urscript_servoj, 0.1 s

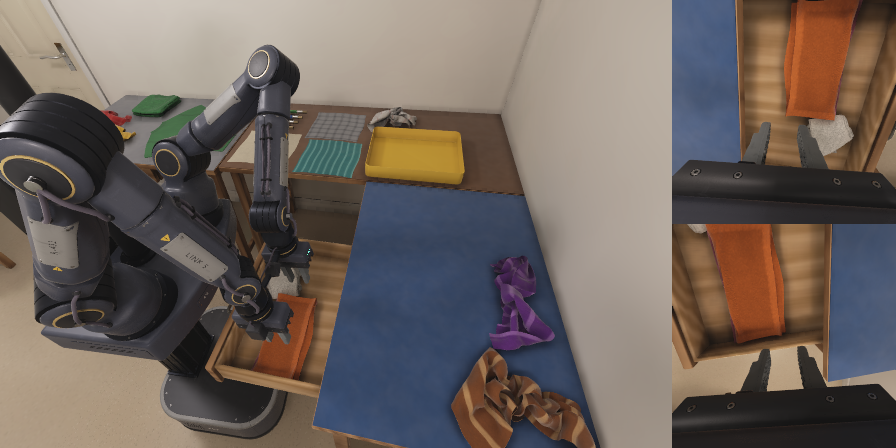R joints -31 38 -25 128 -29 13 -48, 376 -152 899, 15 -1 -99, 99 -7 15, 33. L joints -4 54 33 115 -76 49 -1, 388 12 897, 15 0 -99, -99 7 -15, 33. Torso joints 575. Base. Camera 582 -441 1589, -13 68 -72, 99 14 -5
servoj([-0.5374, 0.6675, -0.4377, 2.2348, -0.5119, 0.2323, -0.8344]) # right
rq_move(179) # right
servoj([-0.0767, 0.9402, 0.5676, 2.0143, -1.3227, 0.8595, -0.0237]) # left
rq_move(179) # left
set_torso([0.575])
set_base([0.000, 0.000, 0.0000])

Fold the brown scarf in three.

servoj([-0.5224, 0.6609, -0.4254, 2.2172, -0.5098, 0.2523, -0.8446]) # right
servoj([-0.0727, 0.9362, 0.5719, 1.9977, -1.3080, 0.8677, -0.0490]) # left
